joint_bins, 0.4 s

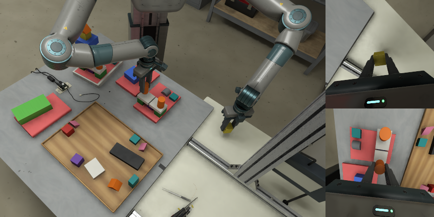R joints 71 31 -103 132 -118 85 64, 382 -103 132, 0 0 -100, 64 -77 0, 34. L joints 86 35 -124 86 -92 53 -130, 632 272 66, 1 0 -100, 5 100 0, 38. Torso joints 816. Base. Camera 1087 -263 1015, -53 21 -82, 21 97 11

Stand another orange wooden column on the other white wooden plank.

123 128 125 123 121 125 125 0 128 128 128 128 128 128 128 0 128 128 128 128
